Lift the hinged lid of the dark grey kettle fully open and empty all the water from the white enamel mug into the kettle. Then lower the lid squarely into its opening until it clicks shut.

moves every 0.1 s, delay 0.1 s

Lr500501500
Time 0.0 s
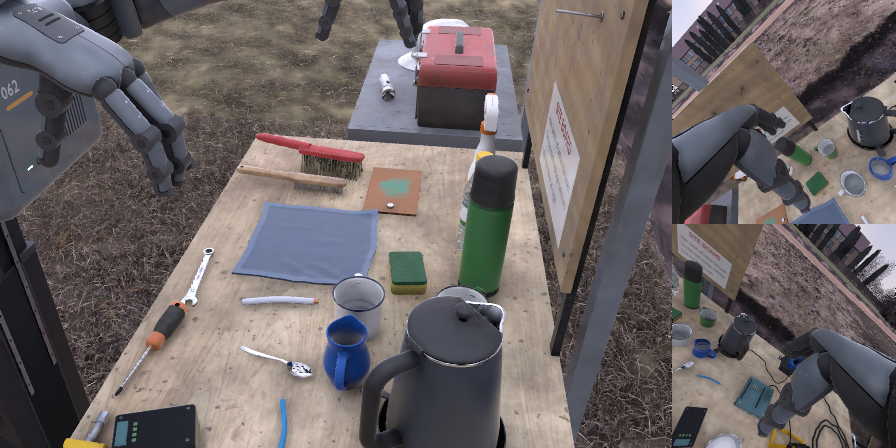C535 R452563365499600500598501483096t517487622i529606624m506607625r482607621e344541351 L511564456500600500401500516096t517513622i529394623m506393625r482393621e462559537

R508503503500498500500t500506502i499494501m500494500r501494500 L499506495498499500500t500495502i499506501m500506500r501506500
R520507507500496500500t500511502i499489501m500488500r501488500 L498515487494497499500t500489502i499511501m500512500r501512500
R532512510500493500500t500512501i499488501m500488500r501488500 L497524479491494499500i499512501m500512500r501512500
R541515512500491500500t500512500i499488500m500488500r501489500 L498531473489493499500t500489500i499512500m500512500r501512500
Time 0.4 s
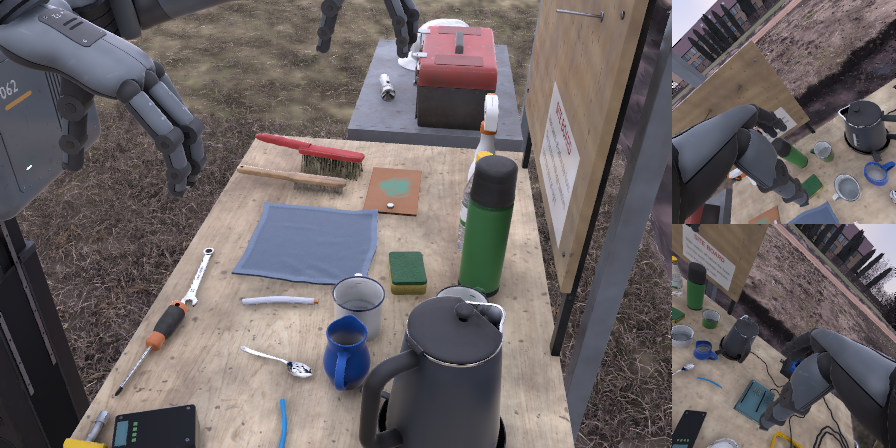C535 R457565368499600500599501487086t517495624i528597625m506598625r483598621e348542348 L510568452501600495401502513086t517505624i528403625m506402625r483402621e463561537

R547517514500490500500t500510500i499488500m500488500r501488500 L497535469488492499500t500490500i499512500m500512500r501512500
R549518515500489500500t500511500i499490500m500489500r501489500 L496537468487492498500t500490500i500504500m500510500r500505500
R549518516500489499500t500511500i500496500m500497500r501494500 L494537468486491498500t500496500i500504500m500505500r500505500
R548518517500489499500t500501500i500499500m500499500r500499500 L493537468486491498500t500497500i500503500m500503500
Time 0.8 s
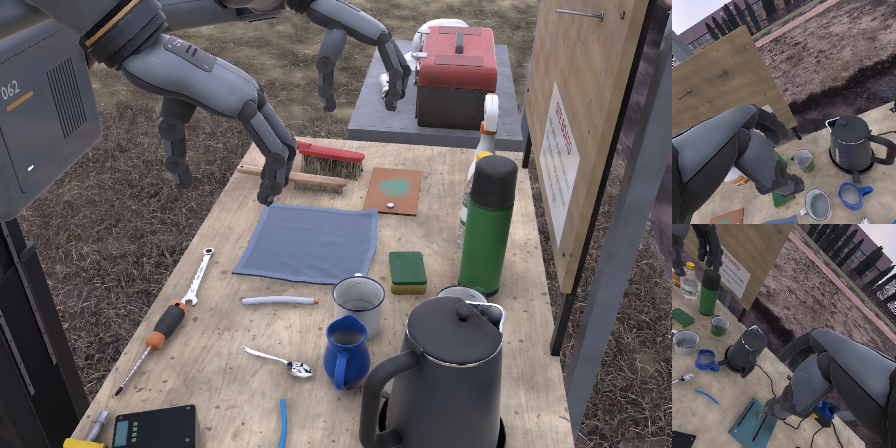C535 R480573374499600500600501504056t517511624i527583625m506584625r484583621e380556336 L509585437506597475400505498061t517493624i527414625m506416625r484414621e465573533

R548517518500489499500t500502500i500498500m500498500r500499500e556526502 L493537468486492498500t500497500m500501500e503525487
R548517517500489499500t501514498i499490499m500493499 L494537468486492498500t500497500m500502500e502525485
R548517517500489499500t500501500i500499500m500498500 L495537468486491498500t500486499i500507499m500505499r500501500e501527483
R548518517500489499500 L495538467486491498500t500499500i500501500m500501500e500528480
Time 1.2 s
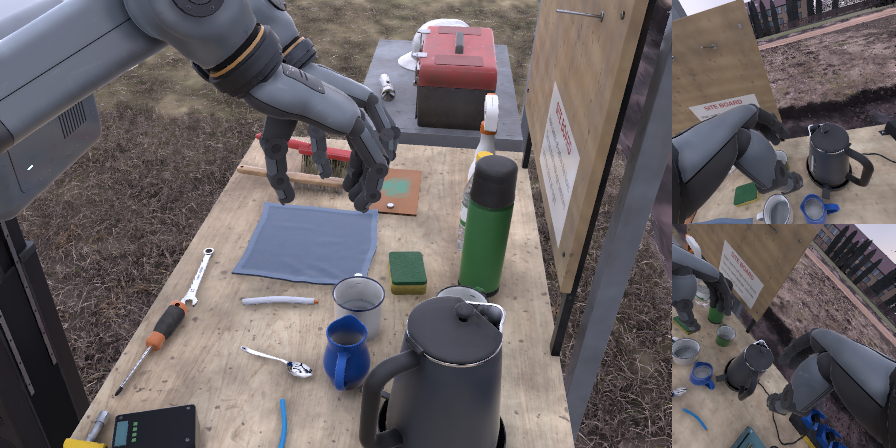C535 R498580380499600500598501518044t517518623i526577624m506580624r484583621e398565337 L506599424512591459401507486055t517490624i527418625m506417625r484416621e466582528

R549518516500489499500 L494538466486491498500i500498500m500498500
R549517516500489499500 L494538467486491498500
R548517516500489499500 L494538467485491498500
R548517516500489498500 L494538468486492498500e492528475
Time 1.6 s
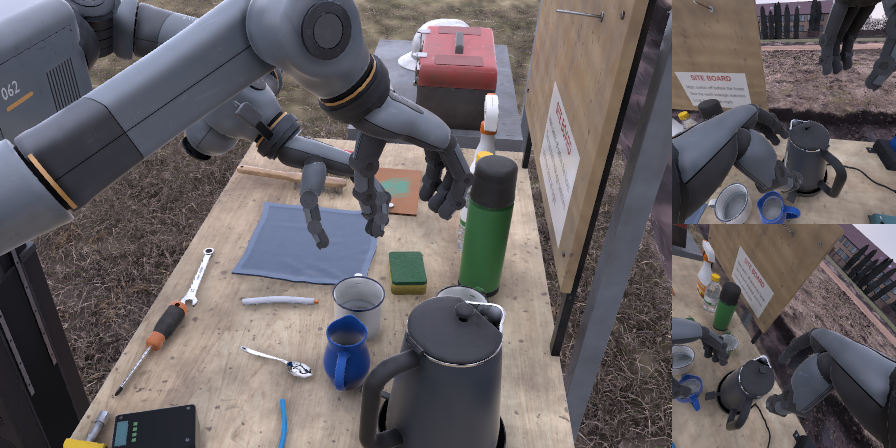C535 R519587387498600500594501534053t517512624i527581625m506582625r484582621e418572346 L505615409521580444404505471055t517489624i527417625m506417624r484417621e465594519

R544523515500490498500 L494538468487492498500e490526474
R538531512500491499500 L496538468487492499500e488526472
R528538508500494499500 L498538471490494499500e488522474
R516542504500497498500 L501537476494496499500e489516478
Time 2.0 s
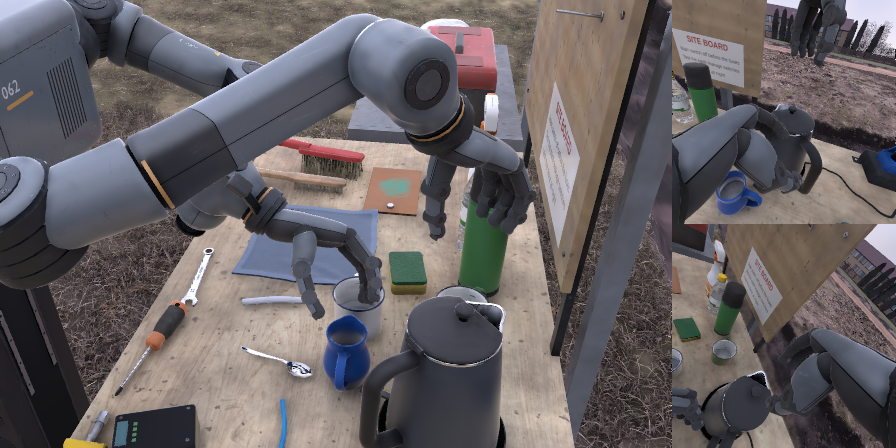C535 R537599393499600500588501547053t517512624i527581625m506582625r484582621e433575359 L503631395530568433408501460055t517489624i527417625m506417624r484417621e461606507

R506540500 L503533482496498499500e490512482
R501536499500499499500 L504529486e491510485
R499530500 L504525489e493507487
R499526500 L504521491e494505488
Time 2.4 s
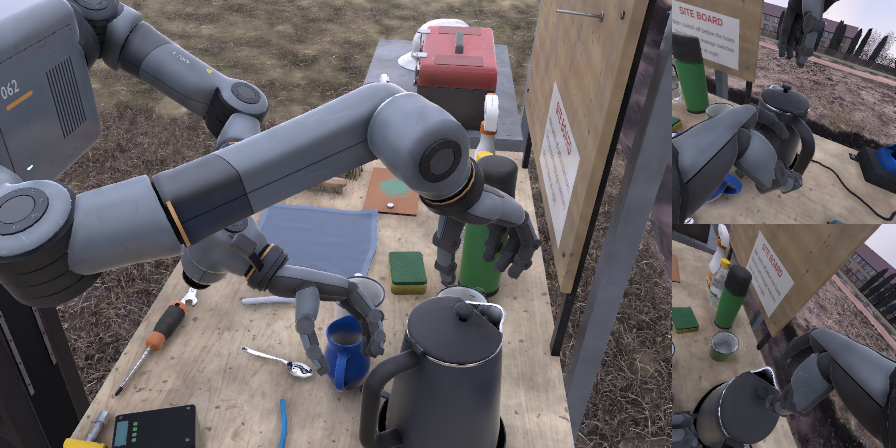C535 R540616393500600500587500549053t517512624i527581625m506582625r484582621e434582361 L505645387533564431409500458055t517489624i527417625m506417624r484417621e457612499

R500516500 L503514495e496504492
R500507500 L501506498e499501497
hold
hold
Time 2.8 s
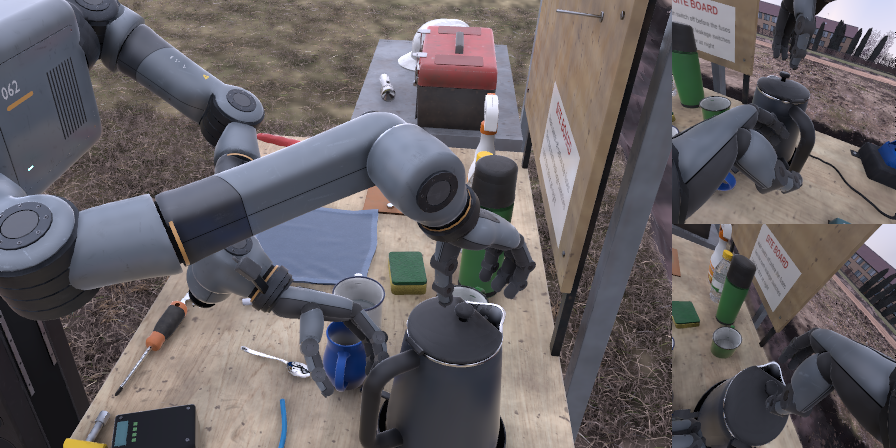C535 R540622393500600500587500550053t517512624i527581625m506582625r484582621e433585361 L506650385533564430409500458055t517489624i527417625m506417624r484417621e455613495

hold
hold
R499506499t500502500i500497500m500497500r500497500 L506504493t500497500i500503500m500503500r500503500
R498513497t500504500i500495500m500495500r500495500 L510509485t500495500i500505500m500505500r500505500
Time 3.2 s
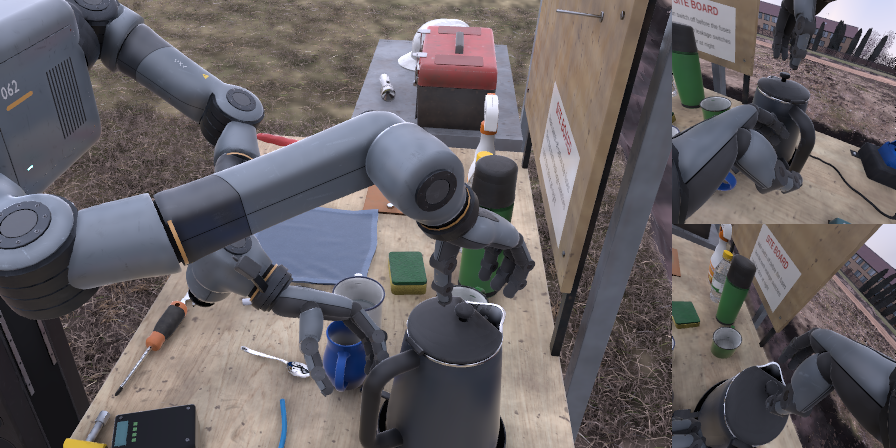C535 R540622393500600500587500549053t517512624i527581625m506582625r484582621e433585361 L506650385533564431409500458055t517489624i527417625m506417624r484417621e455613495

R498518497m500495500r500495500 L510512482m500505500r500505500
R499518498t500504500i499495500m500495500r500495500 L508513483t500496500i500505500m500505500r500505500
R499515500t500504500i499494500m500495500r500495500 L506510487t500496500i500505500m500505500r500505500
R499510501t500504500m500495500r500495500 L504507492t500496500i500505500m500505500r500505500
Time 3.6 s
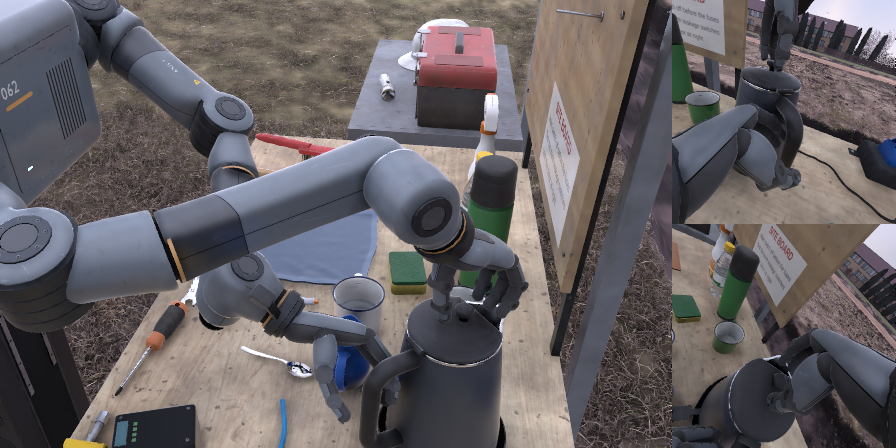C535 R539629392500600500587500549042t517517624i526575625m506576625r485576621e432588360 L510656377532564431409500458044t517484624i526423625m506423624r485423621e452613487

R500504502t500505500i499494500m500495500r500495500 L502503497t500496500i500505500m500505500r500505500
R500501501t500505500i499494500m500495500r500494500 Lt500496500i500505500m500505500r500505500
Rt500505500i499494500m500495500r500495500 Lt500495500i500505500m500505500r500505500
Rt500506500i499494500m500495500r500494500 L500500500t500495500i500505500m500505500r500505500
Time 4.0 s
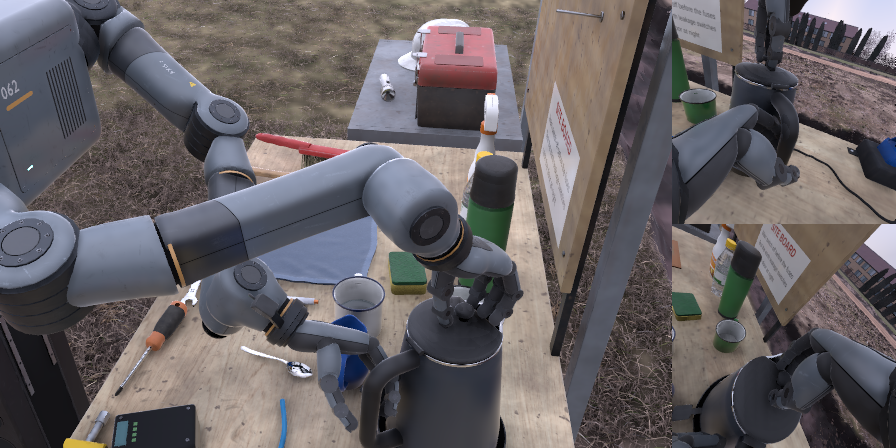C535 R539631393500600500587500549029t517522624i525567625m506568625r486568621e432590360 L511657376533564430409500458031t517478624i526430625m506430624r485430621e450613484

Rt500506500i499494500m500495500r500494500 Lt500495500i500505500m500505500r500505500
Rt500507500i499494500m500495500r501494500 Lt500495500i500505500m500505500r500505500
Rt500507500i499494500m500495500r501494500 Lt500495500i500505500m500499500r500505500
Rt500507499i500498499m500495500r501494500 Lt499494500i500505500m500499500r500505500
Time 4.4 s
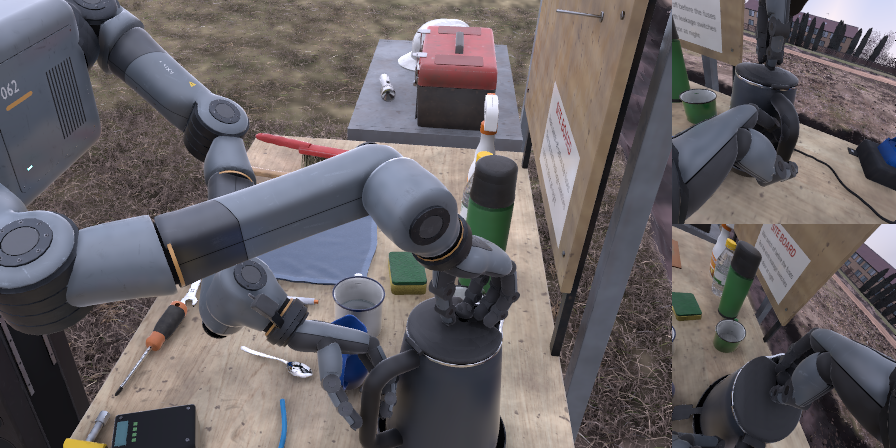C535 R539631393500600500587500549018t517527624i525561625m506562625r486561621e432589360 L511657376533564431410500457021t517472624i525436625m506434625r486437621e450613484

Rt500508499i500499499m500494500r501494500 Lt499494500i499505500r500505500
Rt501511497i499493498m500498499r500494500 Lt500494500i500500499r500505500
Rt502524492i499485495m500495497 Lt501489497i499507498m500504499r500502500
Rt504535485i498477491m500491494 Lt503478491i499514495m500508497r500503499
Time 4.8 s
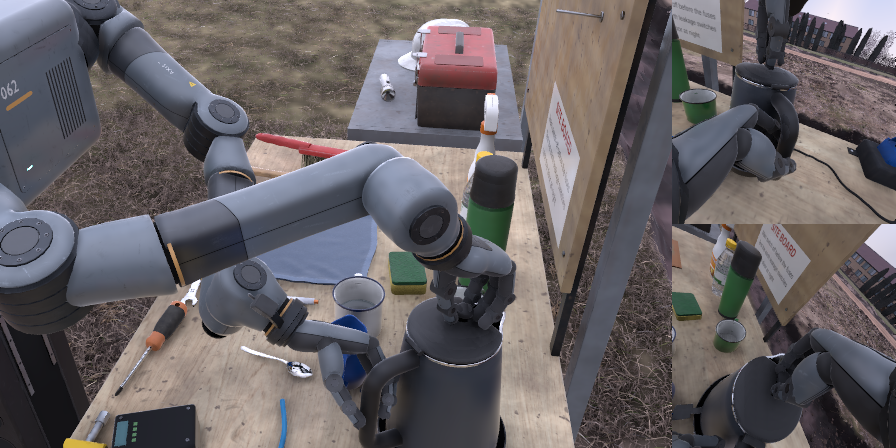C535 R539631393500600500587500549014t517530624i525560625m506561625r487555621e432589360 L511657376533564431409500457017t517468624i525437625m506432625r486441621e450613484

Rt505537483i498477490m500489494 Lt503475489i499517494m500509497
Rt505536483i498477490m500488494 Lr500504498
Lt504472488i499518493m500510497r500506498
R502500500500500499500 Lt504468486i498519493
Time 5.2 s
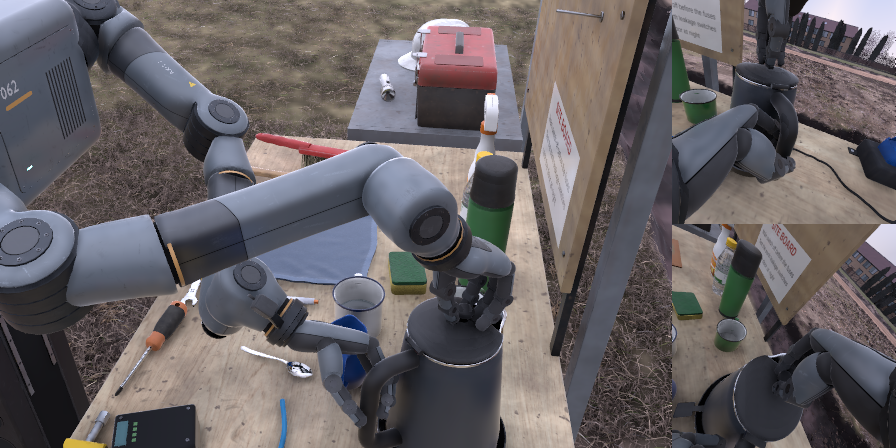C535 R538631392499600500587501549010t517533623i524558625m506561625r487553621e432589360 L511657376533564431409500457013t517467623i525440624m506434624r486441621e450613483

R501500501 Lt505465483i498521491m500511496
R500498500502500496500 Lr501507497
R497495500504500493500
R496492499505500490500
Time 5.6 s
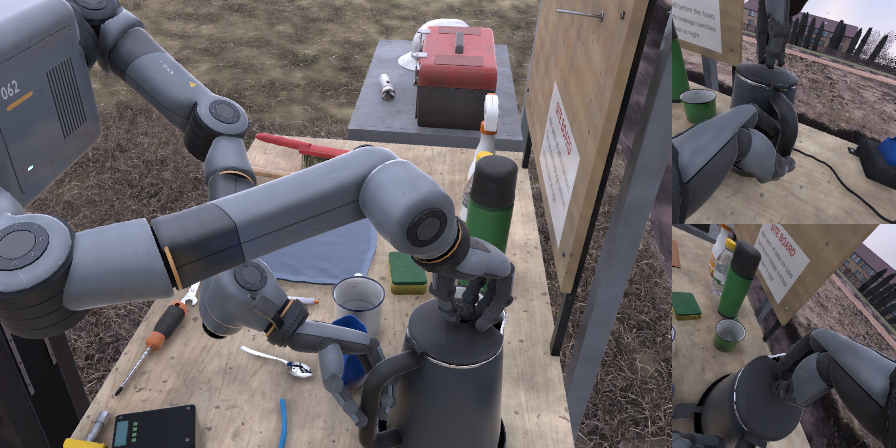C535 R538631392502600501587498549010t516533623i525559625m506561625r487553621e431590360 L511657376533564431409500458012t517466623i525440624m506435624r486441621e450613483

R496490498506500489500t506533485i498476489m500486494
R495489498507500487500
R495488498508500486500e478506482
R494487498508499486500 Li499518492
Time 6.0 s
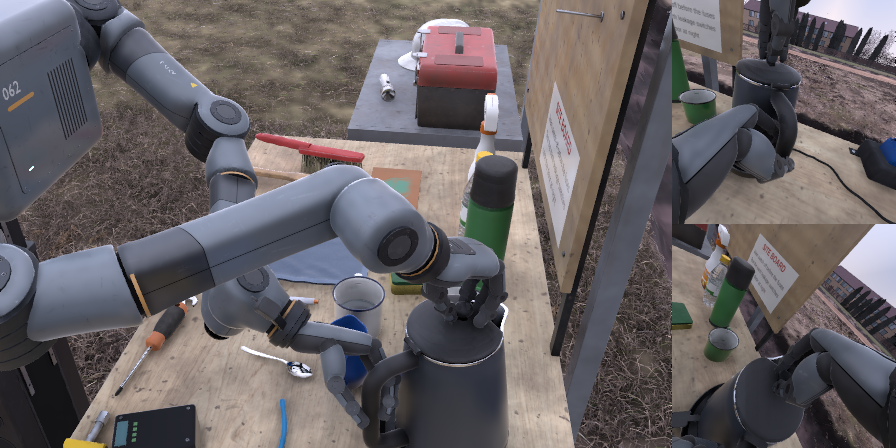C535 R537629391515598509586482548011t516534623i525560626m506562626r487553621e424593353 L512657376533565431410500457012t515467623i525442624m506434624r486439621e450613484

R492491498507499487500
R496496498505500492500
L500500499
R501500501
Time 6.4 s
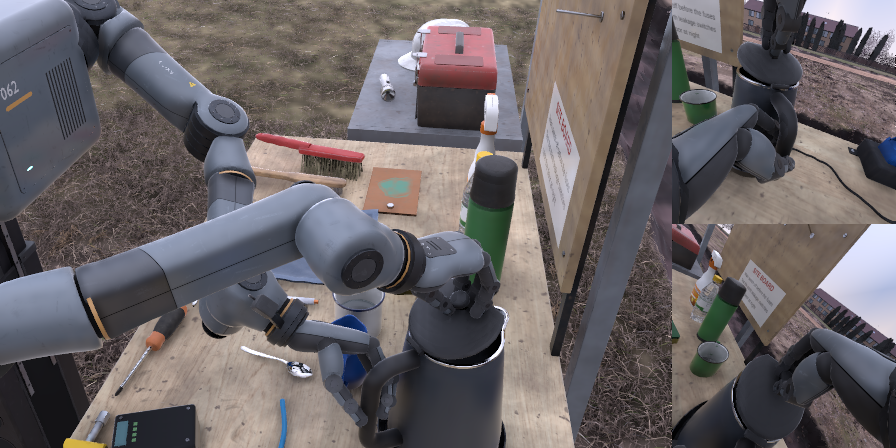C535 R535625391529594517582466546008t516534623i524557625m506560625r487553621e417595348 L511657376533565431409500457012t516466623i525440624m506434624r486440621e450613484

hold
Lt505474489i499515494m500509497r500505498
Rm500487493 Lt501491497i500505498m500503499r500502499
R500500501 Lt500501500i500499500m500499500r500499500
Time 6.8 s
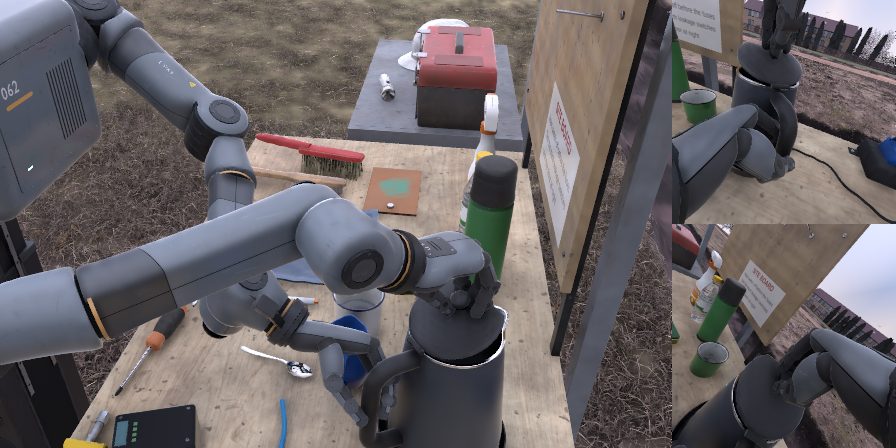C535 R535625391529594517582466546008t516534623i524557625m506560625r487553621e416595348 L511657376533565431409500458012t517466623i525440624m506434624r486440621e450613484

Lt500501500i500499500m500499500r500498500
Lt500502500i500499500m500498500r500498500
Lt500502500i500499500m500498500r500497500
Lt500507500i501494500m500495500r499494500
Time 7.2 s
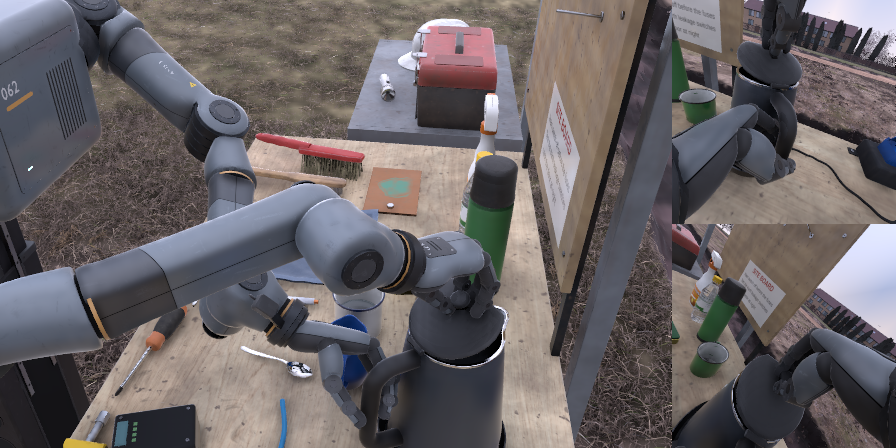C535 R535625391529594517582466546008t516534623i524557625m506560625r487553621e416595348 L511657376533564431409500458017t516469623i525438625m506432625r486438621e450613484

Lt500512500i501487500m500490500r499489500
Lt500511500r499489500
Li501493500m500496500
Lm500501500
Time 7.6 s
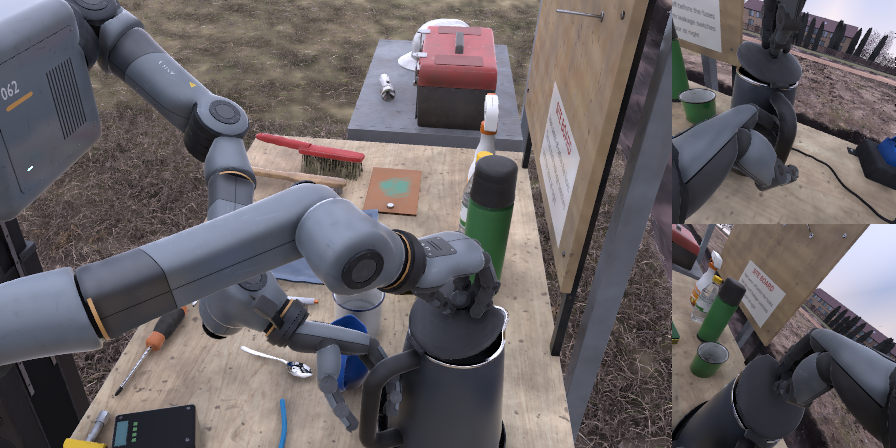C535 R535625391529594517582466546008t516534623i524557625m506560625r487553621e417595348 L511657376533564431409500458039t516480623i526426625m506422625r485427621e450613484

Rt508532485m500486492 Lm500503500
L499499501
L497494506
L495488511
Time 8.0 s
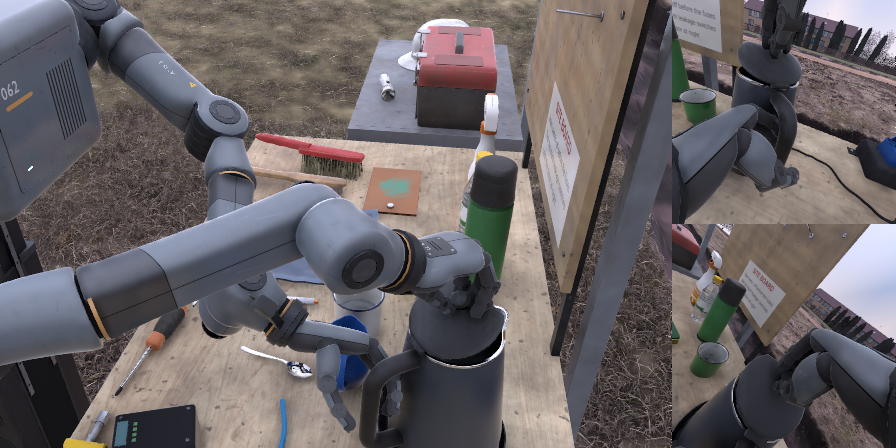C535 R535625391529594517582466546008t516534623i524557625m506560625r487553621e417595348 L511656376533564431409500458040t516481623i526425625m506425625r485425621e450613484

L493482517e512496521
R500500501500500499500 L491479521
R498498499502500496500 L490475527
R496496498505500492500 L489476532
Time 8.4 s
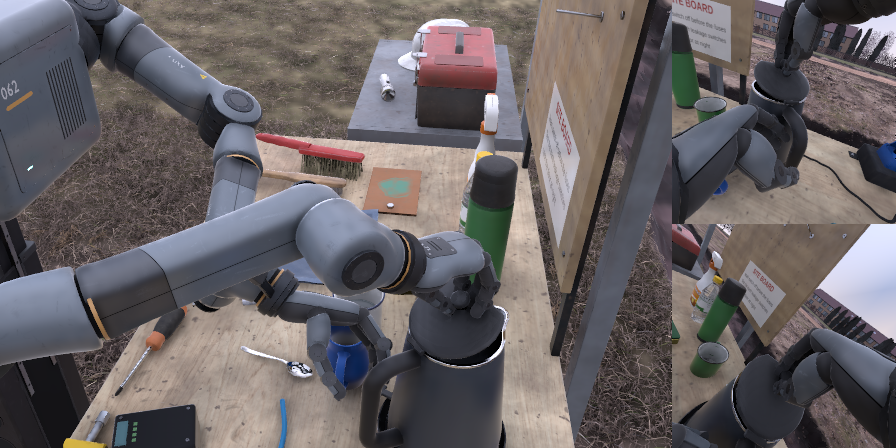C535 R535625391530594517582465546008t516534623i524557625m506560625r487553621e416595348 L507649384533564431409500457040t516481623i526425625m506425625r485425621e454612492

R494495497507500488500 L491483538500501500500e509499541
R492494496507501486500 L495493542499502500500
R491495495508501485500 L499501545498503500500e494513549
R491495495509500485500 L501506546498503500500
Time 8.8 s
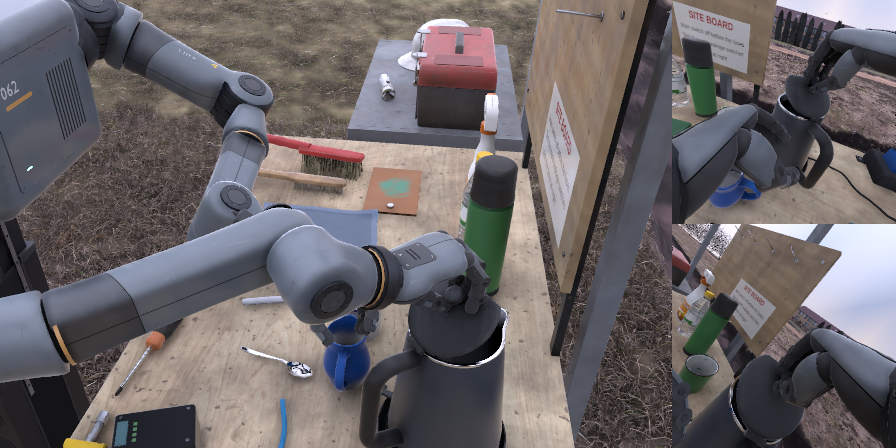C535 R533622390545585526574448542008t516534623i524557625m506560625r487553621e409599344 L504643400531563429409500459040t516482623i526425625m506425625r485425621e458613510

R490495494509500485500 L500508547499503499500
R490496494509500484500 L500508546499504499500
R490497494509500484500 L501508545499504499500e489495549
R490497494509500485500 L501507546498503500500e487491547
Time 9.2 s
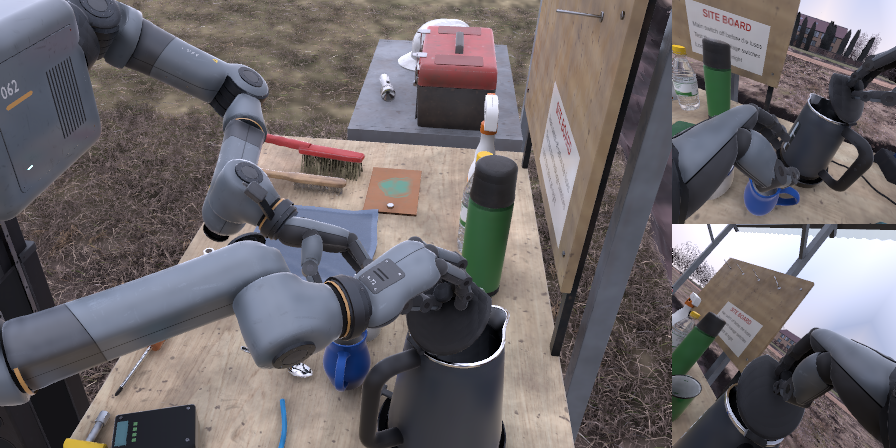C535 R529619388563568537560427534008t516534623i524557625m506560624r487553621e400604342 L504646420528562427407500464040t516482623i526425625m506425625r485425621e453617531

R490498494509500485500 L501507546498503500500
R490499493509501485500 L501508545498503500500e474500542
R490500493509501485500 L501508545499503499500e472499540
R490501493509500486500 L501508545499503499500
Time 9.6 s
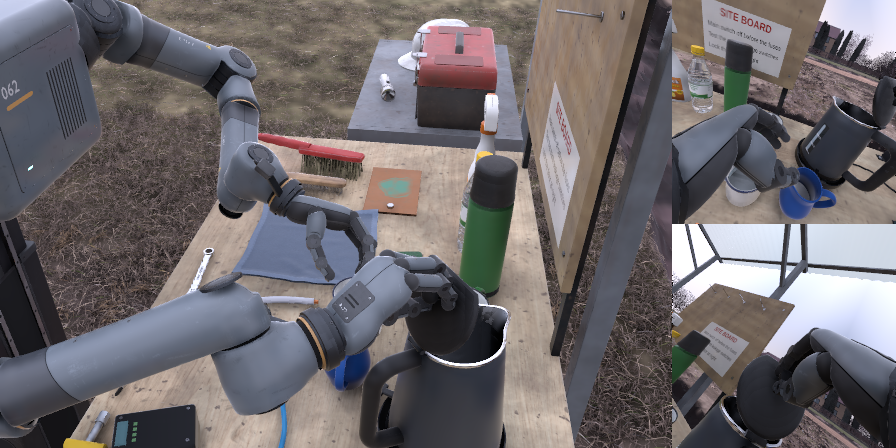C535 R525618385578545545539411522008t516534623i524557625m506560624r487553621e392630356 L504650442525560424405500469040t516482623i526425625m506425625r485425621e442614555

R490502494508500487500 L501507542499503499500e471494533
R492502495507500488500 L501507539499503500500e470495529
R493502495507500489500 L500506535499503500500e473495524
R494502496506500491500 L500505531499502500500e475498519
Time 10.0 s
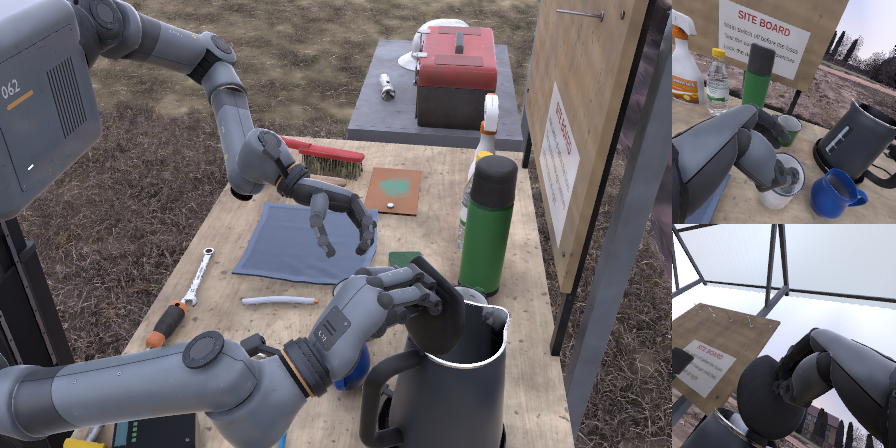C535 R521617383584527548524404513008t516534623i524557625m506560624r487553621e391639368 L505652457522559422404500473040t516482623i526425625m506425625r485425621e433612565

R495502497505500493500 L501505527499501499500
R496502498504500495500t509532485i498479490m500486492 L501504522499501499500
R498501499502500497500 L500502513499501500500e489499506
Le495502501
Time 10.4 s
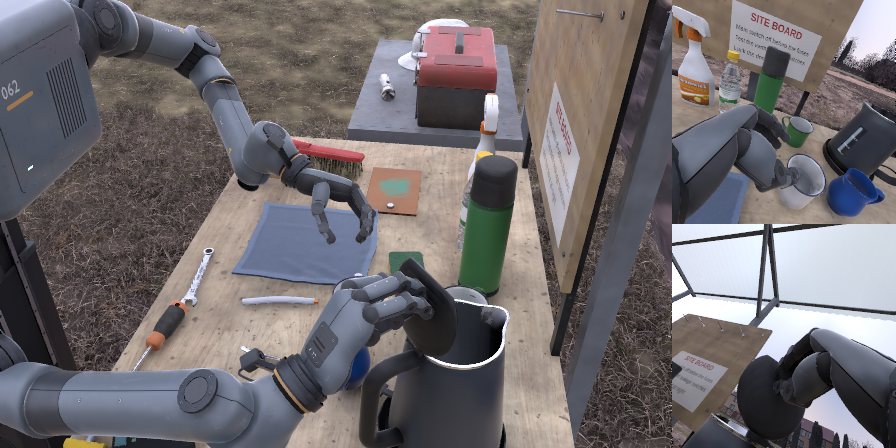C535 R519618382586516549514401507008t516534623i524557625m506561624r487553621e392643376 L505654468520558421403500475040t516482623i526425625m506425625r485425621e424610572

hold
hold
hold
R500500500
